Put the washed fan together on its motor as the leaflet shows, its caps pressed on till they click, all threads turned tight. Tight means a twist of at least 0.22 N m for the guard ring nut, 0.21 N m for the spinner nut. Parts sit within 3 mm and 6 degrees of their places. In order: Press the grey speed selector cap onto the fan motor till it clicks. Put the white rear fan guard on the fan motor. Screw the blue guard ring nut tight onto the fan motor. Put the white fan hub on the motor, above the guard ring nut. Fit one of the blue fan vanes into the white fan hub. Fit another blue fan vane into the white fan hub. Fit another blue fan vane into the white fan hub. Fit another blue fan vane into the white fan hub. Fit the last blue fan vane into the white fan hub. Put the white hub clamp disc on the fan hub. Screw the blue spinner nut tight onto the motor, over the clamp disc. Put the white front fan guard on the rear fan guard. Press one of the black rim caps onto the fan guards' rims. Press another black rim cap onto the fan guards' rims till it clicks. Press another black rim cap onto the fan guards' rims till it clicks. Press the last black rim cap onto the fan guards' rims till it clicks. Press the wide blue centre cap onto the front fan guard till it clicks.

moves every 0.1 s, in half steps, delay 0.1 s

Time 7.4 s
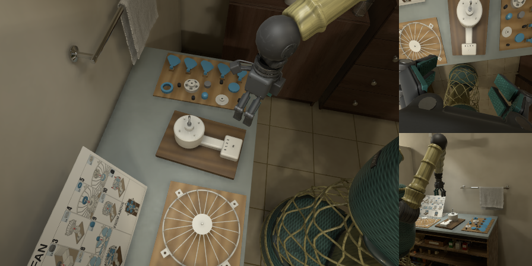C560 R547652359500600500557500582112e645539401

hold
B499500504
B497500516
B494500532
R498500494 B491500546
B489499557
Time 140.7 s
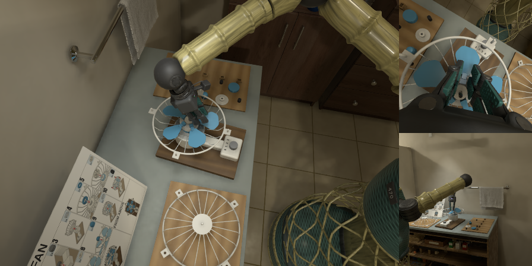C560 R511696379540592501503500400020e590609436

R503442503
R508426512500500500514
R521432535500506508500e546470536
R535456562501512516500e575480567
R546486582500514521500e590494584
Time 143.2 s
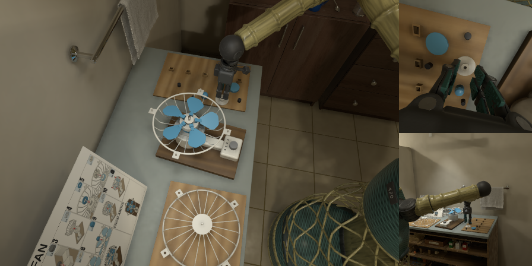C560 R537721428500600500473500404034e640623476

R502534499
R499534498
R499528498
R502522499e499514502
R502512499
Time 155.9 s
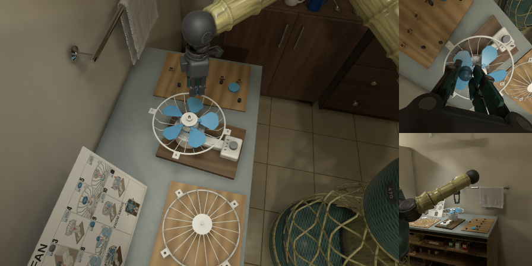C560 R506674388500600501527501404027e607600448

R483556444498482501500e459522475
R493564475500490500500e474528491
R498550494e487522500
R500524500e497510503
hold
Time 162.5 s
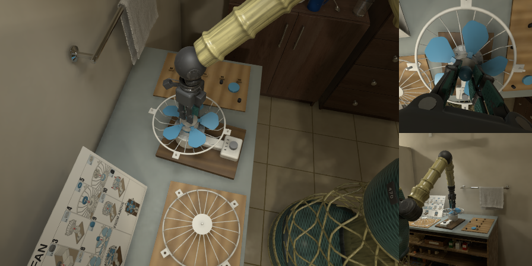C560 R503691379500600500565500576027e598560393

R500500500500570500500
R500500500498570499500
R499500498498570501500
R499500498500570500500
R499498498500570500500
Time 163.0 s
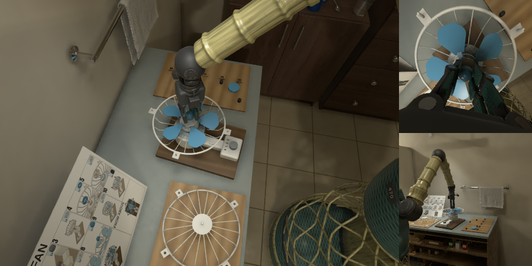C560 R503691379500600499598500519027e596557378

R499498498500568500500
R499498498500568500500
R499498498500570500500
R499498498499570498500
R499498498499570498500
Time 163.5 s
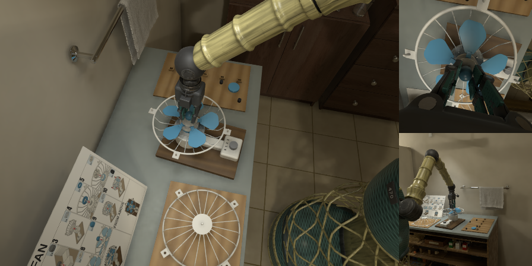C560 R503691379500600499589500455027e594556363

R500498500500570500500
R500498500500568500500
R499498498499568498500
R499500498499570498500
R499500498499570498500
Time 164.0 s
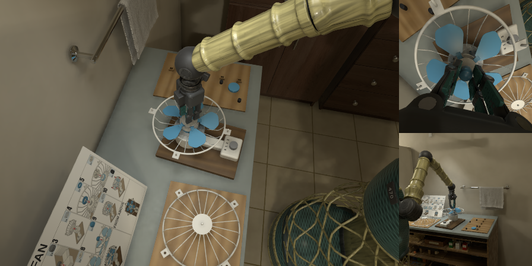C560 R503691379500600499542500409027e592559347

R499500498499568498500
R499500498500548500500
R500498500500520500500
hold
R500498500500500500500
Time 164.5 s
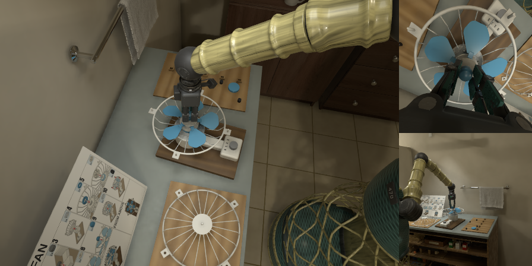C560 R503691379500600500508500400027e591561339

hold
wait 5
R500500500500500500510
R500500500500500500509
hold
R502500499
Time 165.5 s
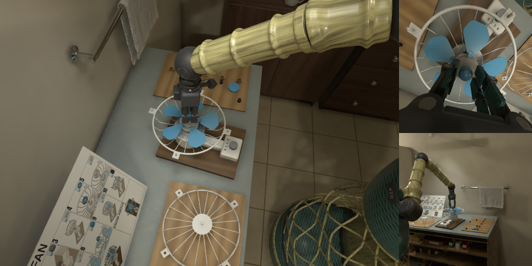C560 R502691379500600500507500400036e591561339

R502500499500472500500
R502500499500426500500
R500500500500396500500
R500500500500388500500
R500500500501386502500e514484590
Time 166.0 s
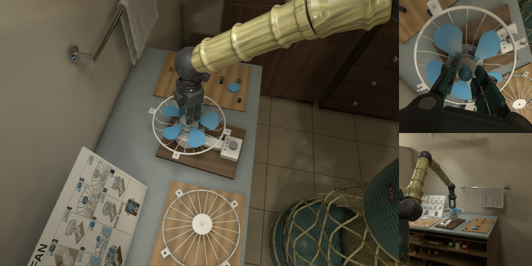C560 R503692379500600499569499427036e593558353

R499498498501386502500
R502498499500388500500
R502500499500388500500e511500591
R500500500500386500500
R501500502501386502500
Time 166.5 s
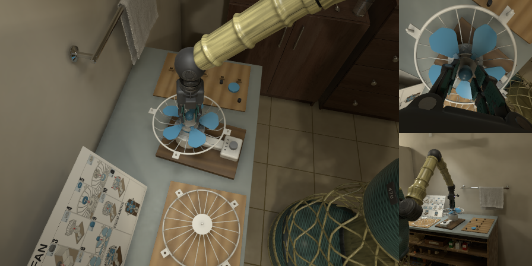C560 R503692379500600500596500526036e596557377

R502500499501386502500
R501500498500388500500e510522589
R499500498500388500500
R501500502500386500500
R500500500500386500500
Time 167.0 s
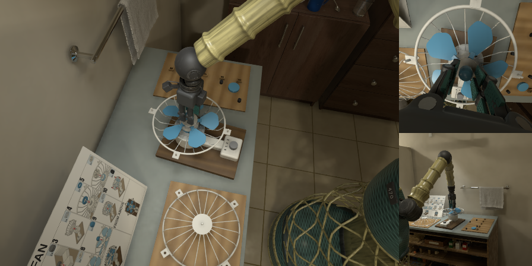C560 R503692379500600499523501597036e598562399

R501500498501386502500e505536578
R499500498501386502500
R500500500500388500500
R502502499500388500500e504546563
R499500498501386502500
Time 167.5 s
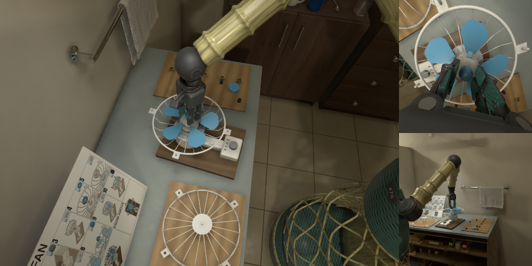C560 R503692379500600499425500566036e600573418

R500500500501386502500e502546556
R500498500500386500500
R502500499500388500500e501544546
R501500498500390500500
R501500498501392502500e500540535
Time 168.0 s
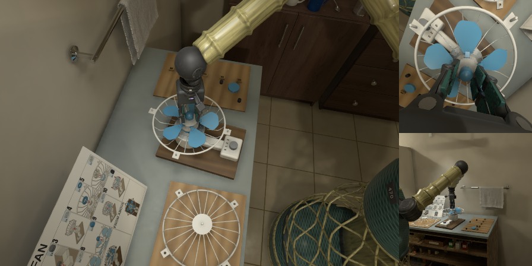C560 R503691379500600499406500466036e600585431

R500500500501392502500
R500500500500392500500e500538529
R500502500500392500500
R499500498501404502500e500532521
R501500498501446502500
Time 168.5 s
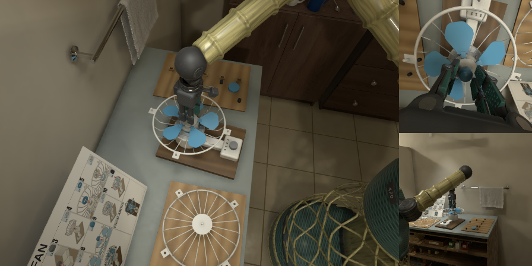C560 R503692379500600499476499403036e600594439

R501500498500484500500
hold
hold
hold
R500498500500500500464
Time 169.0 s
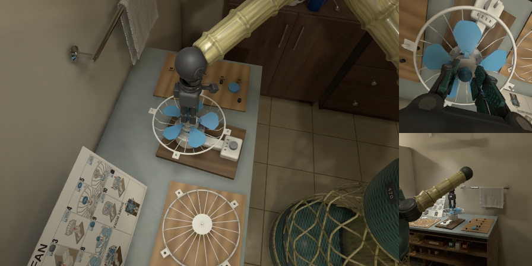C560 R503692379500600499483499401036e600595439

hold
hold
hold
R502500499500502500500
R502500499500532500500
R502500499500576500500e499476484
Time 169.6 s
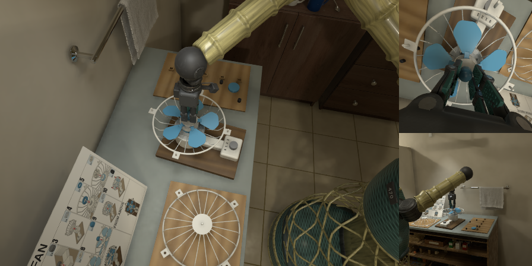C560 R503692379500600499480499402027e600594438

R500500500500602500500
R500500500499608498500e499466475
R500500500499608498500
R502500499500608500500e501462468
R502500499500610500500
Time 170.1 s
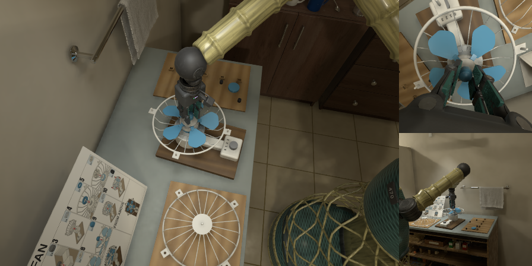C560 R503692378500600499409499459027e600585431

R502500499499612498500
R502500499499614498500e497458457
R502500499499614498500
R502500499499614498500
R502500499499614496500e495460441
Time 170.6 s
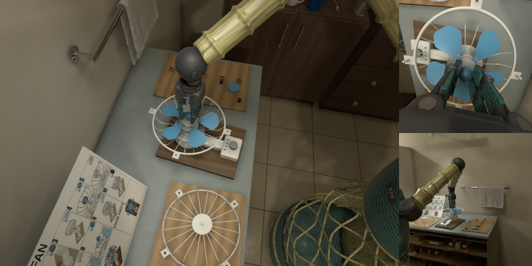C560 R502692379499600499420500560027e600573418

R502500499499614496500
R504500499499614496500e495462435
R504500499499614498500
R504500499499614498500e493466427
R504500499499614496500
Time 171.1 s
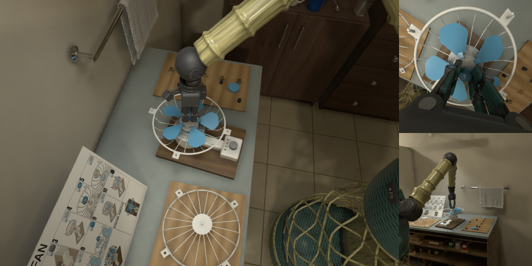C560 R502692379499600499515501599027e598563400

R504500499499614496500
R503498497499614498500
R503498497499612498500e492482417
R501498498499612498500
R501498498499614498500
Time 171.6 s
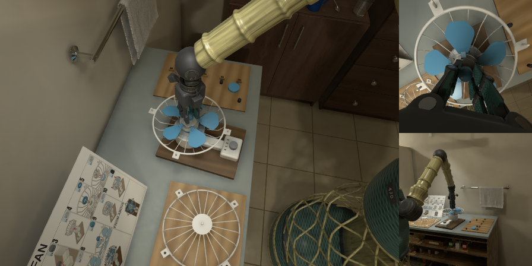C560 R502692379499600499594501534027e596557378

R501498498499614498500e489496414
R501498498499614498500
R501498498499614498500
R501498498501612498500e486512412
R499498498499612496500
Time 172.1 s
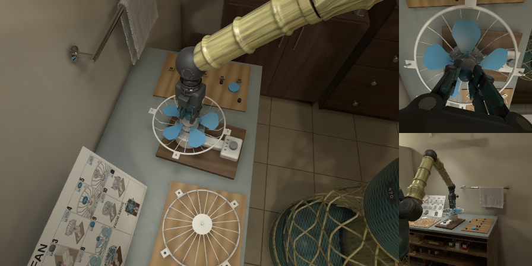C560 R503692379499600499574500433027e593557354

R499498498499614498500
R499498498499608498500
R499498498499598498500e493514454
R500498500500588500500e497506484
R500498500500558500500
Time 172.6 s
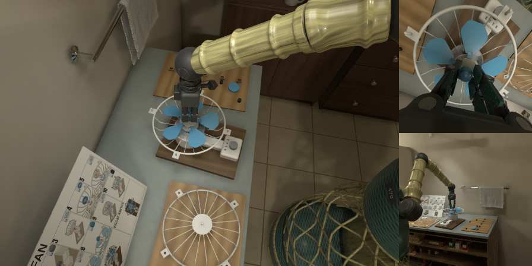C560 R503692379500600499484499401027e591562339

R500498500500522500500
hold
hold
R500498500500500500510
hold
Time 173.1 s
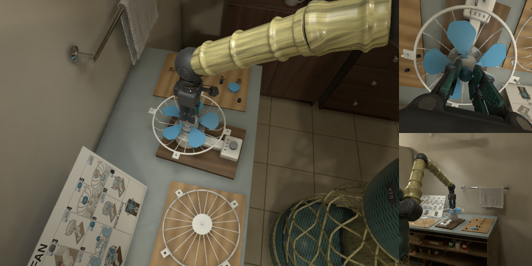C560 R503692379500600500467499406027e590562337

hold
hold
R502502499500480500500e502492520
R501500498500436500500
R501500502500400500500
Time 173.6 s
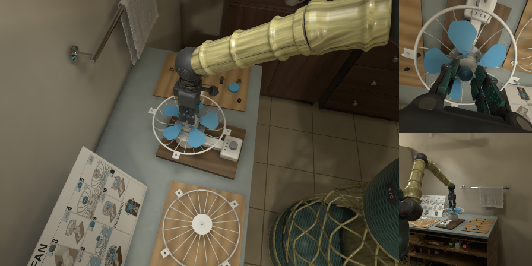C560 R503692379500600500479500402037e591560342

R501500502500386500500e513480586
R500500500501384502500
R499498498501386502500
R501498498500386500500e513492590
R500498500500384500500
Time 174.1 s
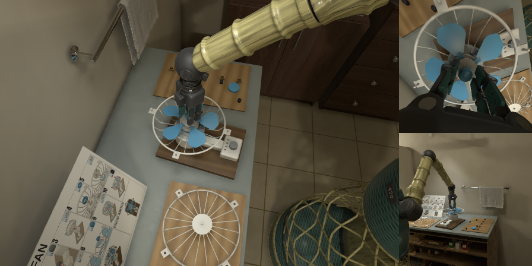C560 R503692379500600500575500434037e594556365

R501500502500384500500
R500500500500386500500e511508591
R501500498501386502500
R500500500501386502500
R502500499500386500500e509526587
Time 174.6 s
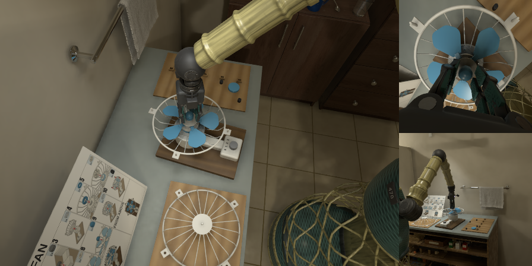C560 R503692379499600500593501537037e597559389

R500500500500384500500
R500500500500384500500
R500500500500386500500e505536578
R501500498500386500500
R500500500501384502500e507542571
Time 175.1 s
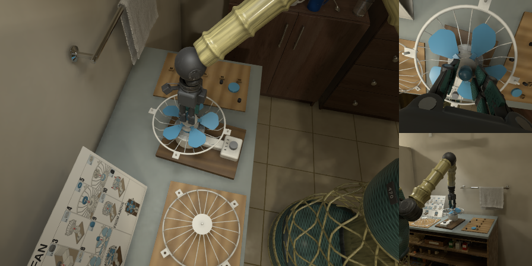C560 R503692379500600500510500600037e599568411

R502500499501384502500
R502500499500386500500e504546561
R499500498500386500500
R499500498500388500500
R500500500501390502500e501542546
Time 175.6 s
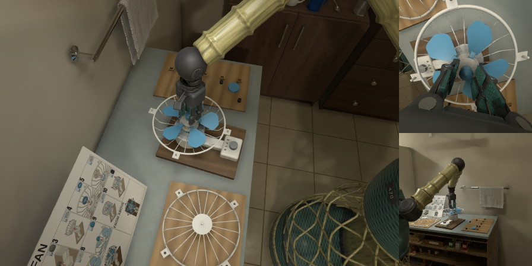C560 R503692379500600499416500555037e600580426

R501500498501390502500
R502502499500390500500e501542537
R500502500500392500500
R499500498501394502500e500538529
R499498498501396502500
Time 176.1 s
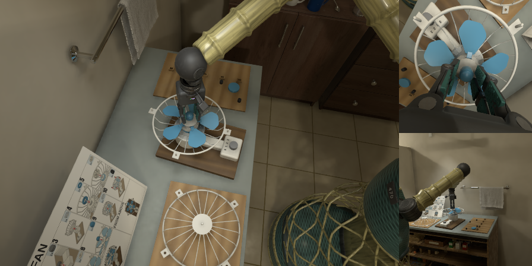C560 R503692379500600499410500456037e600591436

R502498499500396500500e499534523
R500500500500428500500
R500502500500470500500
R501500498
hold
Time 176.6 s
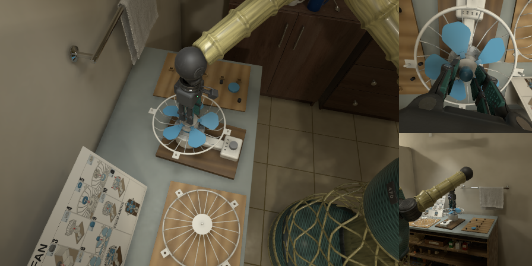C560 R503692379500600499453499412037e600595439

R499498498500500500464
hold
hold
hold
R502500499500502500500
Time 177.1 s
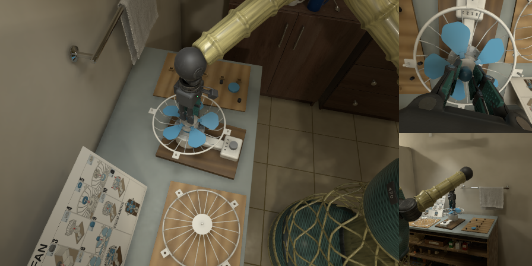C560 R503692378500600499453499412027e600595439

R502500499500532500500
R502500499500574500500e500480487
R502500499500600500500
R502500499500608500500e501466475
R502500499499612498500
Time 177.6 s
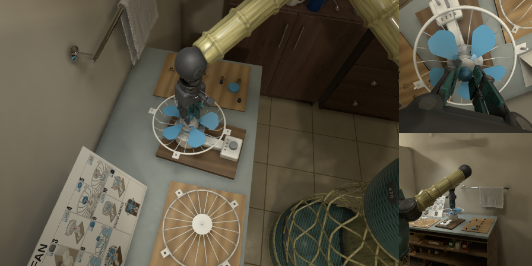C560 R503692378499600499409499459027e600589435

R502500501499612498500e499464469
R502500501499612498500
R502500501501610498500
R502500501501612498500e497458455
R502500499499614498500
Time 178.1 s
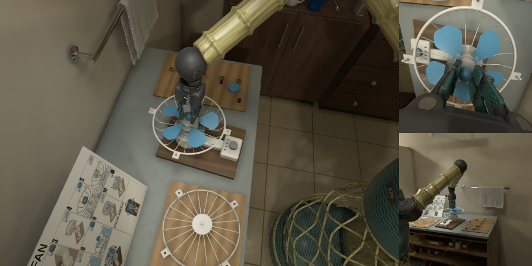C560 R502692379499600499419500559027e600579425

R504500499499616498500
R504500499499616496500e495458443
R504500499499616496500
R504500499499616498500
R504500499499616498500e494462431
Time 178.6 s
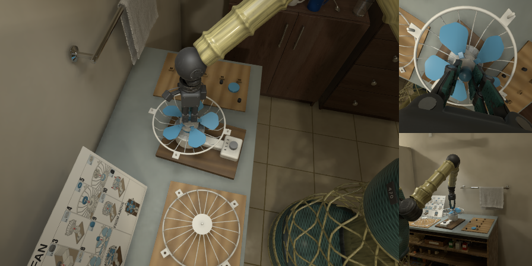C560 R502692379499600499514501599027e599567409

R504500499499618498500
R504500499499616498500
R504500499499616498500e492474419
R501500498499618498500
R501500498499616498500
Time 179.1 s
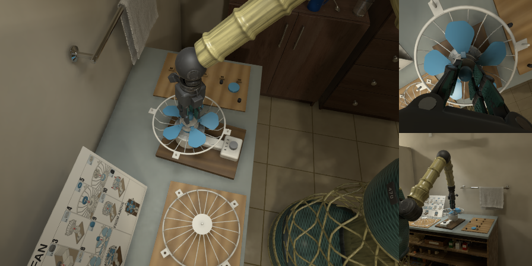C560 R503692379499600499594501533027e597559388

R501500498499616498500e488484412
R501500498499616498500
R502500499499616496500
R502500499499614496500e487502410
R501500498501614498500
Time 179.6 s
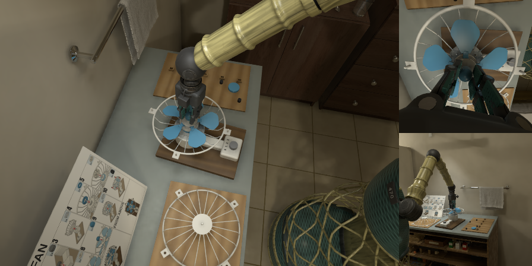C560 R503692379499600499573500431027e594556364

R502500499499616498500e488512410
R500500500499616498500
R500500500499614498500e485520417
R500500500499600498500
R500500500501558498500
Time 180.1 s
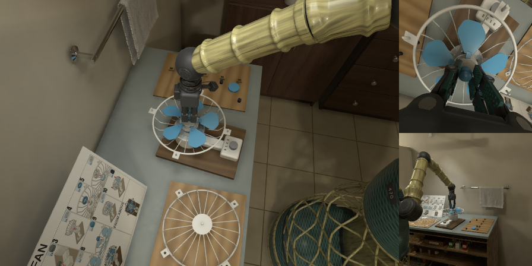C560 R503692379499600499477499403027e591561342

hold
hold
R500500500500500500510
R500500500500500500509
hold
hold
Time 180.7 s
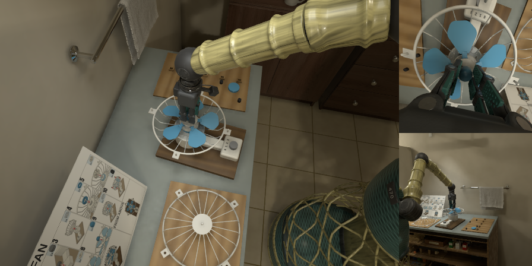C560 R503692379500600499469499405027e590561340

hold
hold
R500498500500498500500
R502498499500466500500
R502500499501420502500e512482559
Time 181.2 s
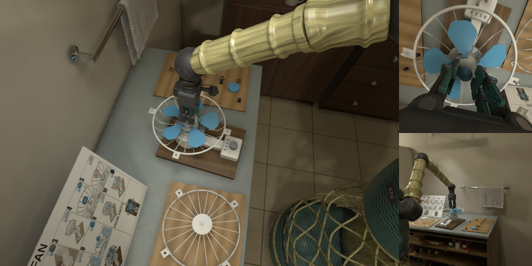C560 R503692379500600499479499402036e591561342

R500500500501394502500
R501500502500388500500e511482586
R500498500502386499500
R499498498501386502500e512490588
R501498498501388502500
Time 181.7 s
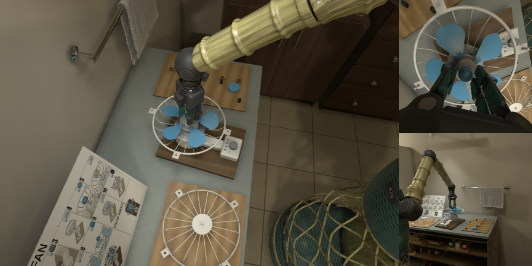C560 R503692379500600500574500433036e594557364

R502500499500388500500e512502588
R500500500500388500500
R498500501500388500500
R500500500500388500500e509516587
R502500499500388500500
